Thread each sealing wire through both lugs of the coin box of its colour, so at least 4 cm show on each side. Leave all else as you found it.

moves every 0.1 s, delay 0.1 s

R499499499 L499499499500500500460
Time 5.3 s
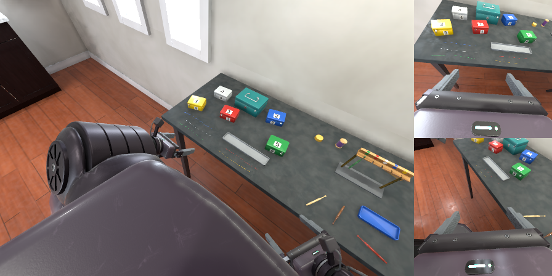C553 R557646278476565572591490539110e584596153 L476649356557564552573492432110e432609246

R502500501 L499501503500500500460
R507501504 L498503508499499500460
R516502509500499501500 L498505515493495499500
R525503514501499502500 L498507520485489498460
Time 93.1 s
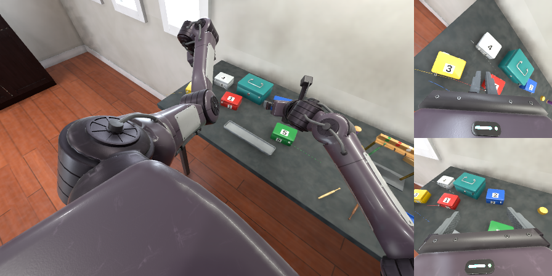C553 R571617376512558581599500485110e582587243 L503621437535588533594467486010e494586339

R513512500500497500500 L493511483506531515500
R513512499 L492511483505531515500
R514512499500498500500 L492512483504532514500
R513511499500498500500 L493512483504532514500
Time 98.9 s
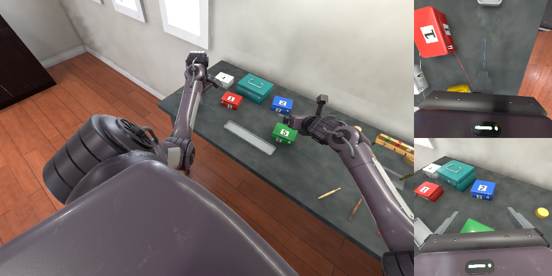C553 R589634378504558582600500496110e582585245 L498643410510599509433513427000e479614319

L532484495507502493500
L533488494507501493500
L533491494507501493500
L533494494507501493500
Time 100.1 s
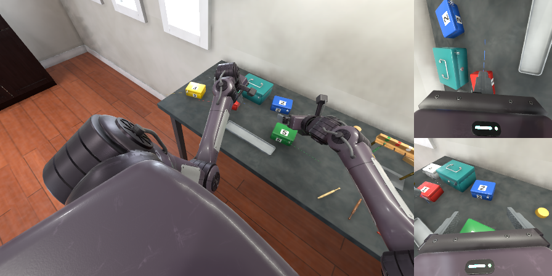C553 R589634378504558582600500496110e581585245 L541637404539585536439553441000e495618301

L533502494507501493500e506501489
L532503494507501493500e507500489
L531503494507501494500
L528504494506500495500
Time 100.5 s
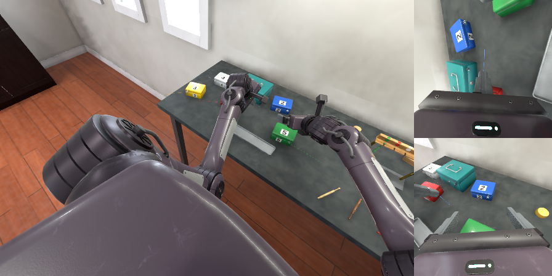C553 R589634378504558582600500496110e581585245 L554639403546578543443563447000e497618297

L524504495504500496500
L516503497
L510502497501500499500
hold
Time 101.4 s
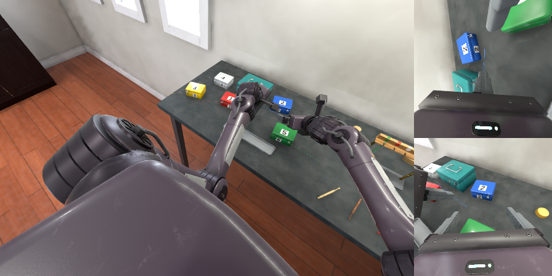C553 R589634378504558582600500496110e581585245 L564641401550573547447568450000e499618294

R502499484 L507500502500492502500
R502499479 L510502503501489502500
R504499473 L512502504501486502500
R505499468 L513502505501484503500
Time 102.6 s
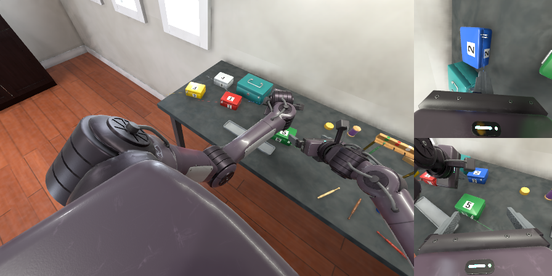C553 R593634350504558582600500496110e596594216 L575647408517573566470568433000e505609308

L501502499500500500500
L500500499
hold
hold
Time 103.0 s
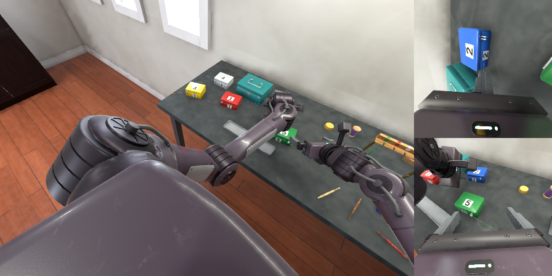C553 R593634349504558582600500496110e596594216 L576649408517573566470568433000e506609308

hold
hold
hold
L498499499
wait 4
L500499499
hold
hold
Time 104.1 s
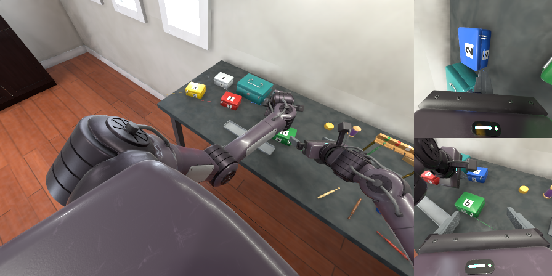C553 R593634349504558582600500496110e596594216 L575649408517573566470568433000e505609308

L501498498
L502498498
L502499498
L502499497
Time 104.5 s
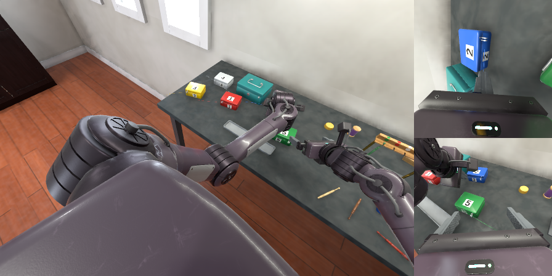C553 R593634349504558582600500496110e596594216 L576649408517573566470568433000e506609308

L503499497
L503498498
L502498498
hold
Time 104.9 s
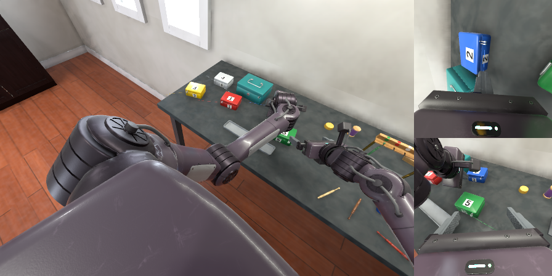C553 R593634349504558582600500496110e596594216 L578648407517573566470568433000e507608308

hold
hold
L502500498500499500500
L506500496
L511499494500499499500
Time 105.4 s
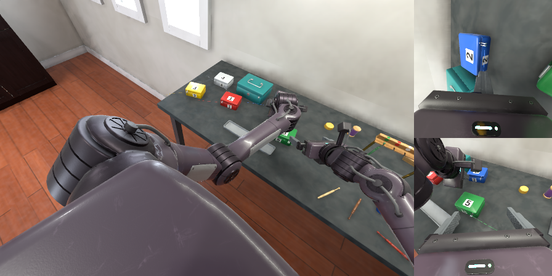C553 R593634349504558582600500496110e596594216 L579649407517573566471568432000e508607308

L514499493500499498500
L515500493499498497500
R499499499 L515500493499498497500
L515499493500499497500
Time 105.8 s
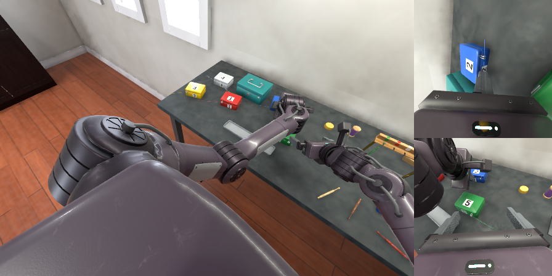C553 R593634349504558582600500496110e596594216 L586649404518573566475568431000e513603308

L512499494500499497500
L507499496499499498500
L504499497499499498507
L502499498
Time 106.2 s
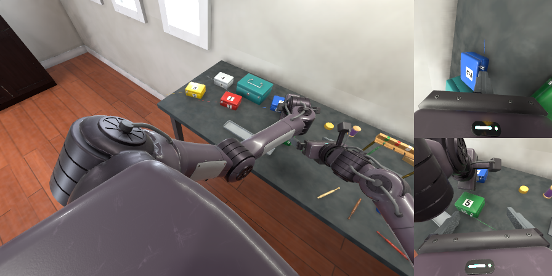C553 R593634349504558582600500496110e596594216 L590649403519573565478568430000e515601308

hold
hold
hold
hold
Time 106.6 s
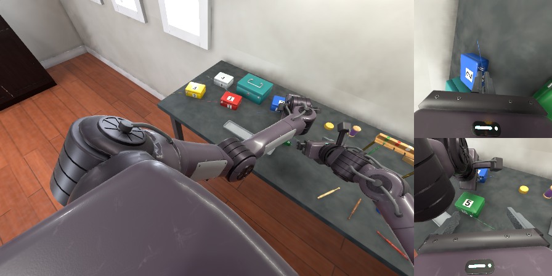C553 R593634349504558582600500496110e596594216 L591650402519573565479568430004e516601308

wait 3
R501495495 L497494496501500500540
R503490491 L496489492501500500540
R506482484 L494480486500500500540e496506497
R508476479 L491472483500500500540e494508496
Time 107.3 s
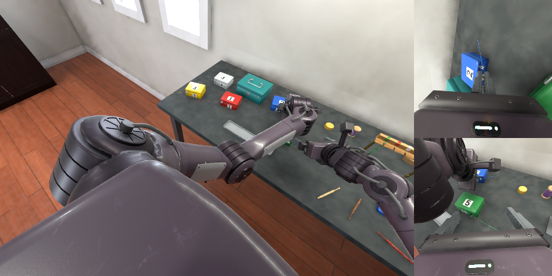C553 R594632348504558582600500496110e597594214 L590648401519573566479569430004e515602306

R509475478 L486468483500500500540e493508497
R507479482 L483469484500500501540e493507499
R504486488 L484474487500499501532e494505502
R502492493 L487480490500499500500
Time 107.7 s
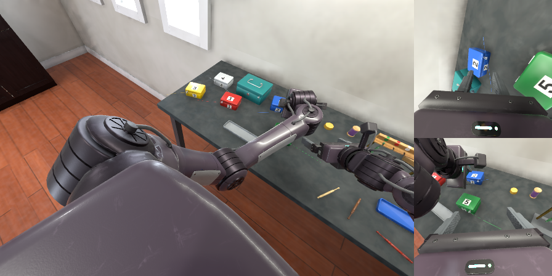C553 R598622339504558582600500496110e602590206 L584634394519573566478568430044e509608305

R501496497 L490486494
L494490496
L496495498
hold
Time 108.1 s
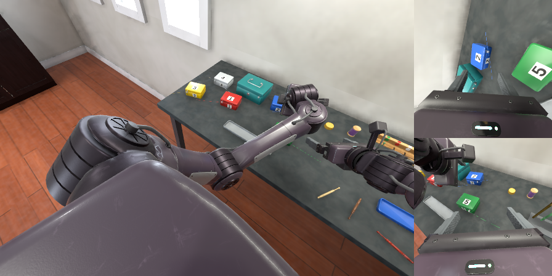C553 R599620338504558582600500496110e602590205 L581628391519573566479568430070e508608305

hold
L499499499
hold
hold
R498499499
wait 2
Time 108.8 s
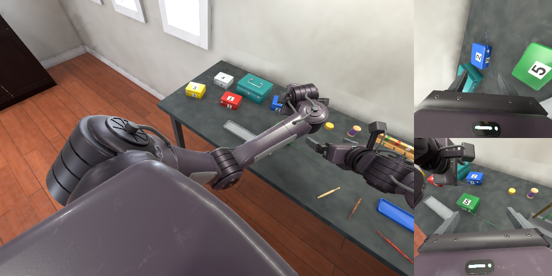C553 R598620338504558582600500496110e602590205 L581628391519573566479568430070e508608305

hold
hold
hold
hold
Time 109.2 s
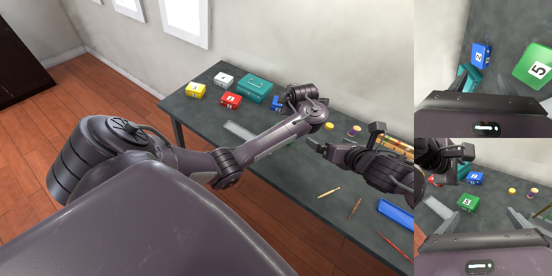C553 R598620338504558582600500496110e602590205 L581628391519573566479568430070e508608305

hold
hold
hold
hold
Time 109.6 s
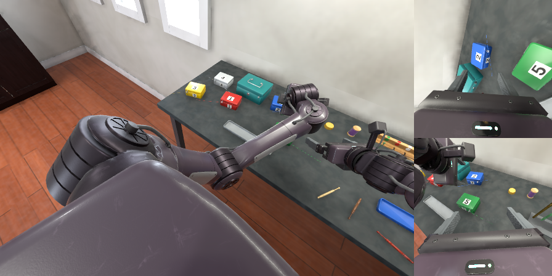C553 R598620338504558582600500496110e602590205 L581628391519573566479568430070e508608305

done
